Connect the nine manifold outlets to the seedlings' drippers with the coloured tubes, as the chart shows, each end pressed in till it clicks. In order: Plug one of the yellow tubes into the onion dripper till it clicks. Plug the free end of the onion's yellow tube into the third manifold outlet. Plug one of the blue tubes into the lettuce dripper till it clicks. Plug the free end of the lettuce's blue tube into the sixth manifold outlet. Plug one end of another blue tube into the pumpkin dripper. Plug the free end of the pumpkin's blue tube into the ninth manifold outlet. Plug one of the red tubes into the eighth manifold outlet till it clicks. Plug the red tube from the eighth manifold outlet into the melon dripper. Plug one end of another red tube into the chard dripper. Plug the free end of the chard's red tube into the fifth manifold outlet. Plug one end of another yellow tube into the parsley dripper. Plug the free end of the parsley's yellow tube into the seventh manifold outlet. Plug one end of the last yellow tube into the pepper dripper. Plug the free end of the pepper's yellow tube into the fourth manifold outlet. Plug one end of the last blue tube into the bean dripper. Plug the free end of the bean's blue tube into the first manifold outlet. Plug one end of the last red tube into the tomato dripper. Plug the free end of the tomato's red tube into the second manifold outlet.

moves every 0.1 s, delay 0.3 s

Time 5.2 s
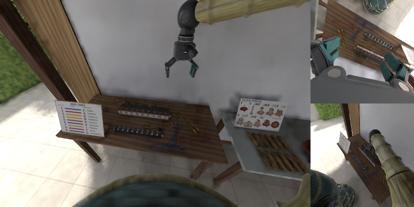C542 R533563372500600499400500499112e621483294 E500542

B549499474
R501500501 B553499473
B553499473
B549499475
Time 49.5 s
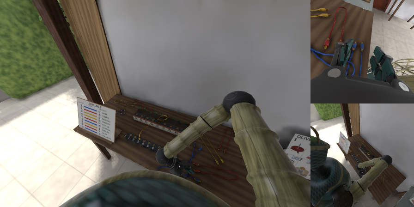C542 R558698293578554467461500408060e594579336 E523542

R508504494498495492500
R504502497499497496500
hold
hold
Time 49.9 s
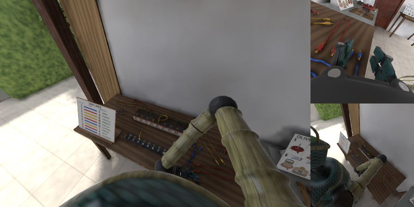C542 R564701288590537476474500404060e581588339 E523542

hold
R504504497500501500466
R509508495500502500500
R511511495500502500500e510509497
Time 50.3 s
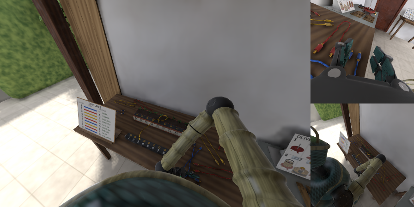C542 R565702287591535477476500403060e579589339 E523542

R510512496500502500500e509510497
R506512498e506509498
R502511500
R500509500
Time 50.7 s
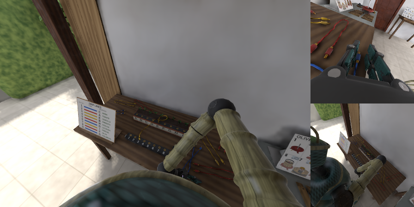C542 R568706286590534475473500404026e581592339 E523542

R499506499500500500500
hold
hold
R499503501500501502500
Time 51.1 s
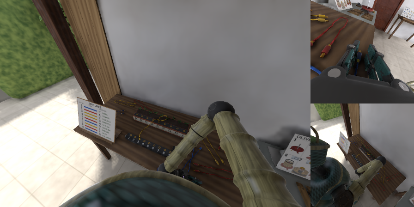C542 R570709286591533474472500404026e582595338 E523542

R499501503
R499500503501501502500
R499500503501501501475
hold
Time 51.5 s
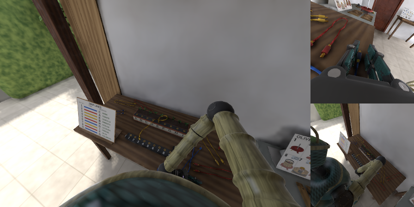C542 R569709286591533473472500404026e581595338 E523542

hold
hold
hold
R500497500
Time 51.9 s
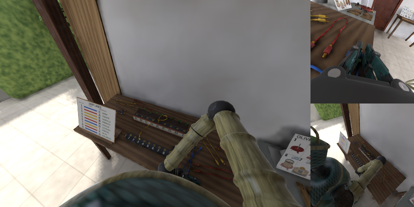C542 R569709286590534473471500404012e582594338 E523542

R499493500500499501500
R496486501500498501500e502489501
R493479504501497502500e499481502
R490471507501494504500e495471503
R485464510501491505500e493465503
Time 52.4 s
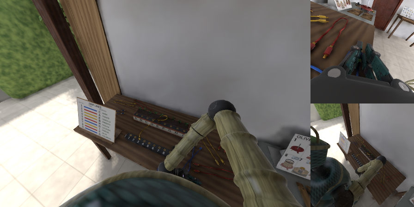C542 R569707286590535473471500404012e582593338 E523542

R479459514501489507500e491457502
R476455517501487508500e491451501
R474453518501485509500e491450498
R473454519501485509500e493452495
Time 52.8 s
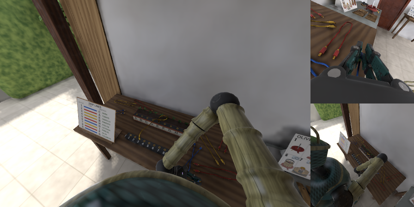C542 R564695289590540482480500402012e581580339 E523542

R472455519500485509500e497451493
R472455519499485509500e501451491
R470456518499484509500e502455489
R467457518498484509500e504459487
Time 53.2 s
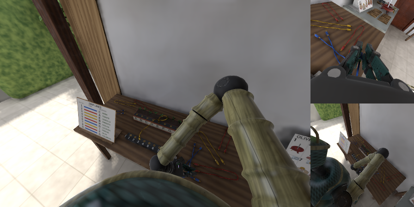C542 R553675297585553501501500400012e578559338 E523542

R465458517498485509500e507462487
R465459517497485509500e509465486
R464460517496484509500e511468485
R464460518496484509500e514472485
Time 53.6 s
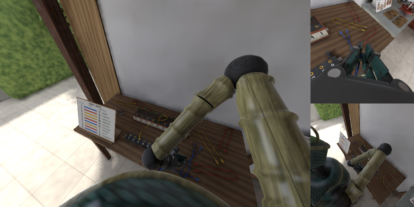C542 R540656305574565519525500403012e579539334 E523542

R464460518496485509500e516477485
R464460518495485509500e518481486
R463460519494485509500e517485487
R463460519494485508500e516489490
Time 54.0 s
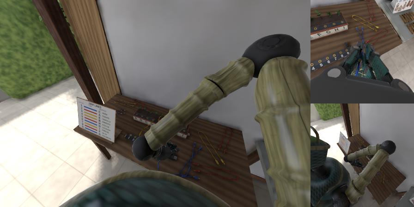C542 R524638312559575530547499412012e583525327 E523542

R463461518494485508500e513494492
R463461519494485508500e512497494
R465465519493485507500e509501497
R469470521493485506500e508505500
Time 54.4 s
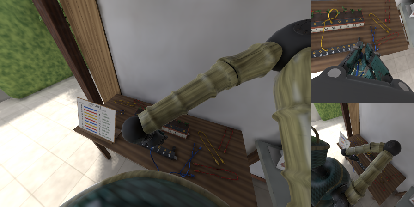C542 R508621320541584535565499424012e589518322 E523542

R475480525493486506500e510514504
R482490526493487505500
R491498518495492503500
hold
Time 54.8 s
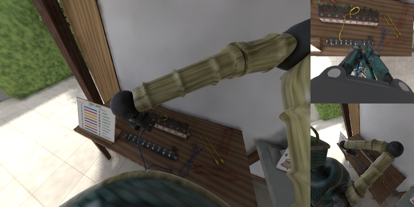C542 R493605328525591533580499441012e593518320 E523542

hold
hold
hold
hold
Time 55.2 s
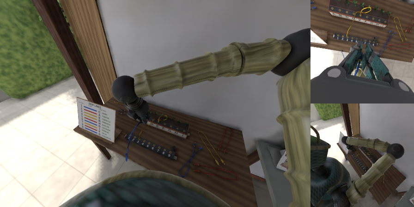C542 R488603335517594529587499451012e596523322 E523542

hold
R501500500
hold
hold
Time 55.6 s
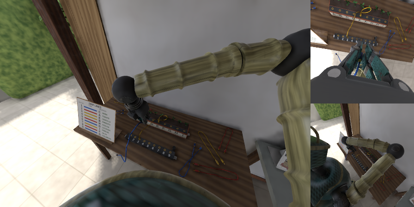C542 R488603335517594529587500451012e596523322 E523542

hold
hold
hold
hold
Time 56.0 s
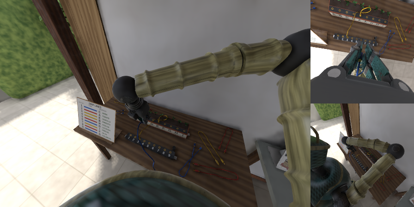C542 R489603335517594529587500451012e596523322 E523542

hold
hold
hold
hold
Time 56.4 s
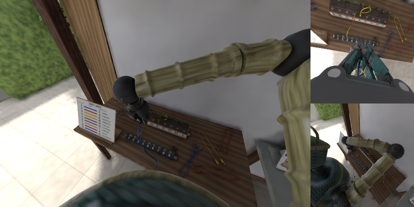C542 R489603335517594529587500451012e596523322 E523542

hold
hold
hold
hold
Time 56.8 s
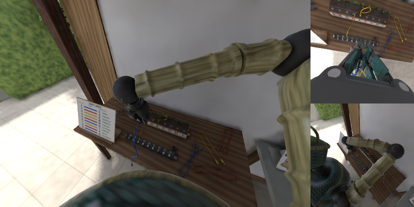C542 R489603335517594529587500451012e596523322 E523542

hold
hold
hold
hold
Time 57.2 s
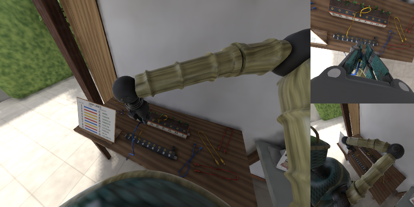C542 R489603335517594529587500451012e596523322 E523542

hold
hold
hold
hold
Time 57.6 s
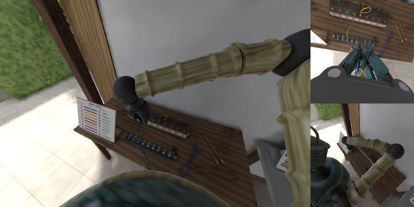C542 R489603335517594529587500451012e596523322 E523542

hold
hold
hold
hold
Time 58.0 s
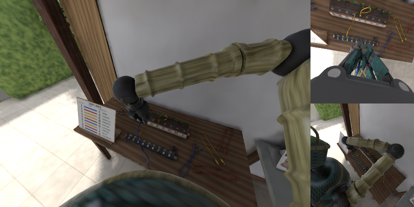C542 R489603335517594529587500451012e596523322 E523542

hold
hold
hold
hold
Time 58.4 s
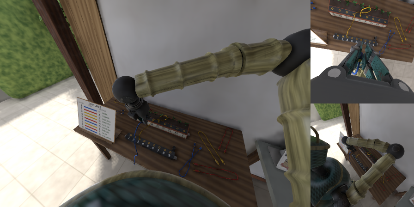C542 R489603335517594529587500451012e596523322 E523542

hold
hold
hold
hold
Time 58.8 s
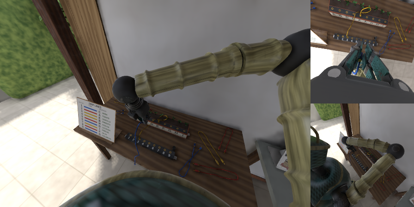C542 R489603335517594529587500451012e596523322 E523542

hold
hold
hold
hold
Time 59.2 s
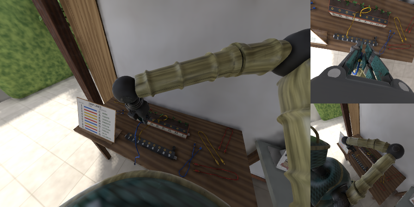C542 R489603335517594529587500451012e596523322 E523542

hold
hold
hold
hold
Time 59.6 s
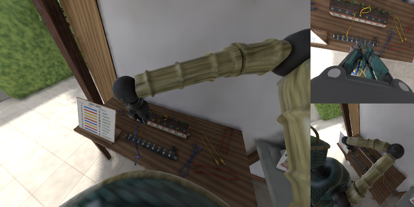C542 R489603335517594529587500451012e596523322 E523542

hold
hold
hold
hold
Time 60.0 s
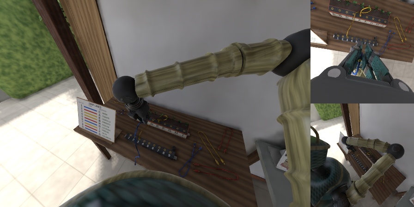C542 R489603335517594529587500451012e596523322 E523542

hold
hold
hold
hold
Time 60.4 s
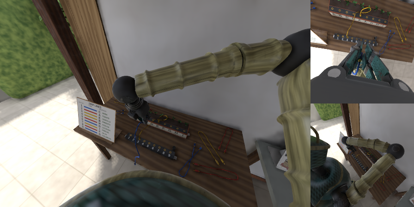C542 R489603335517594529587500451012e596523322 E523542

hold
hold
hold
hold
R501497501
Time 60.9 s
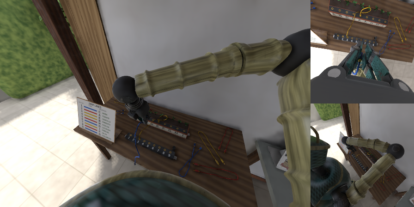C542 R489603335517594529587500451012e596523322 E523542

R502493503
R507485505
R512477507e516494490
R517469508e522491486
R522463508e525488482
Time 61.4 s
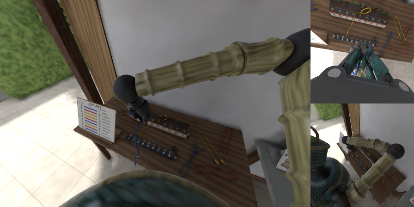C542 R489602336517594529587500451012e597522321 E523542

R526457509e527487479
R527454508500500500500e528487477
R529453509e527487476
R529454509e525488476
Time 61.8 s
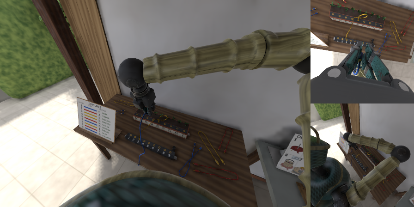C542 R496589339517594529587500451012e605518315 E523542

R529455509e522488476
R529454509e521489477
R532457510e521489475
R536461511e520480466
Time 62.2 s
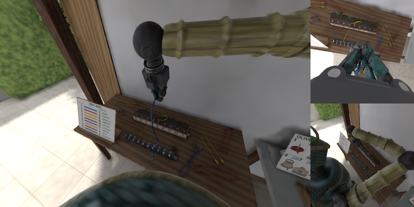C542 R509569343516594529587500451012e618513305 E523542

R541467514e522484465
R544472515e524496473
R548478517
R549483519e522495470
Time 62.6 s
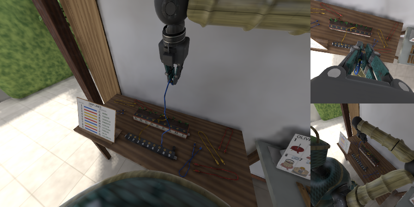C542 R523550348516594529587500451012e627507292 E523542

R548486518e519495471
R545489516e519504480
R538503516e519513489
R528520516500499499500e516517496
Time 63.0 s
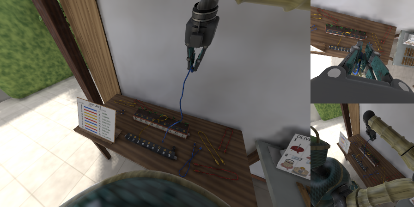C542 R543540355516595529587500451012e637505280 E523542

R513536513499498500500e512520504
R498545510498496501500e508522511
R485548510496493502500e502522519
R477547513495491502500e496522526
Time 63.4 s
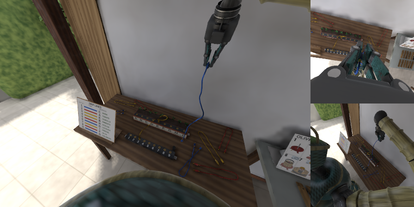C542 R560542362516594529587500452012e645510275 E523542

R470543517494489503500e489521532
R464539520493488503500e482520536
R461534521493489503500e477518538
R459531522493489502500e474518538
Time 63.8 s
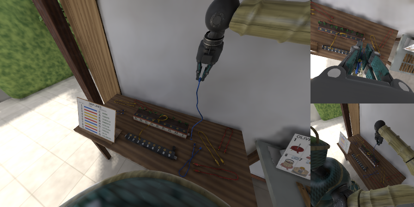C542 R556562367511596525592500460012e646519283 E523542

R459530522494489502500e471519538
R459531522494489502500e469520537
R460531522493489502500e467520535
R462533522493489501500e466522534
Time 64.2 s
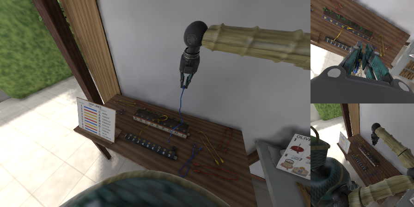C542 R540578376504599515597499476012e636527299 E523542

R465537521494489501500e467525532
R469541520494489501500e468527529
R474544519493489500500e469529526
R478546519493489500500e470531524
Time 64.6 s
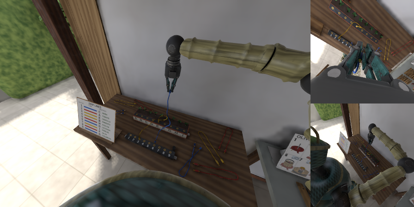C542 R523592386501600505600500493012e622536315 E523542

R481548518494489499500e471530521
R483550517494489499500e471531519
R483550517494489499500e469533518
R483550517494489498500e467533516
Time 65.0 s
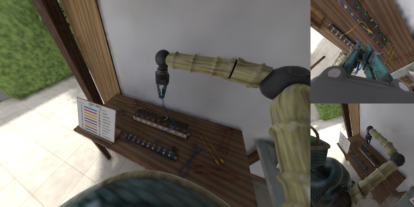C542 R511611394500600493600500510012e608549327 E523542

R483549517494489498500e462531516
R483549516494489498500e460530514
R484550515494489497500e459532511
R486551513495490497500e460533510
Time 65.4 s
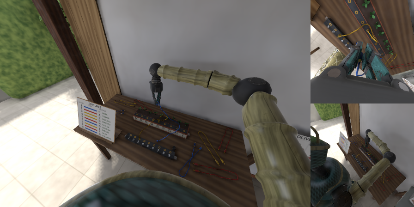C542 R503633401504599483596500526012e593563335 E523542

R489550511496492497500e465531505
R492549508498494498500e472530503
R496542504499496499500e480524502
R499533502500497499500e490524499
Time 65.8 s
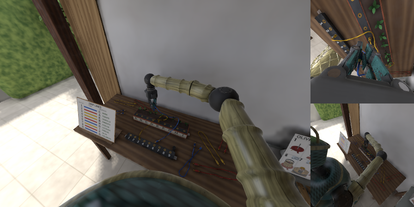C542 R496655408511596475591501541012e575578340 E523542

R501522501e497519498
R501514499
R500506500
hold
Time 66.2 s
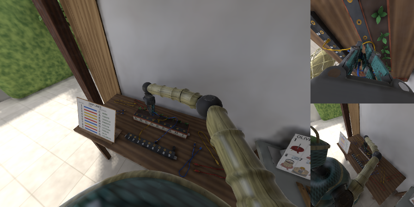C542 R494673410515595472588500548012e566590341 E523542

hold
hold
hold
hold
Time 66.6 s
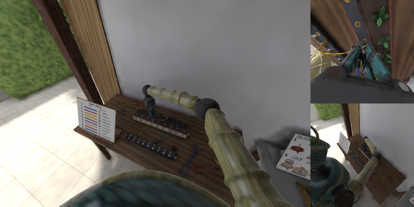C542 R494677410515595473588500548012e565593341 E523542

R500499499
hold
R500499499
hold
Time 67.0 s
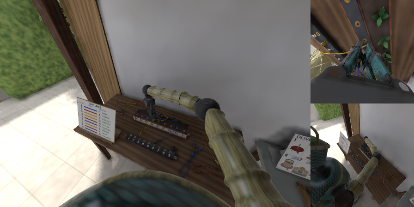C542 R494677410515595473588500548012e565593341 E523542

hold
R497500507499500500500
R494501514
R493503516498500499500
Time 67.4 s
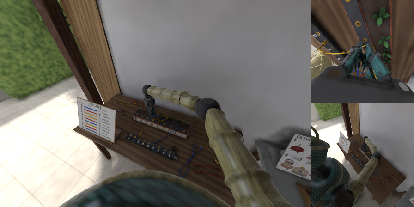C542 R494677410515595473588500548012e566592341 E523542

R496505513
R499510504500500499500
R503515496
R504517495e506512498
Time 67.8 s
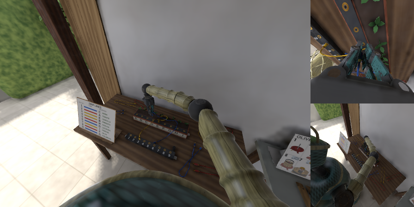C542 R492678415515594470588501548012e558594341 E523542

R502517497
R501513496
R501507495
R502505496
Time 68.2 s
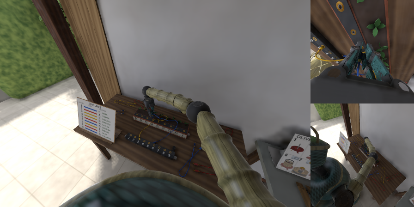C542 R493684415516594470588500548012e555598341 E523542

R502506498
R501505500
R499504500
R499502500
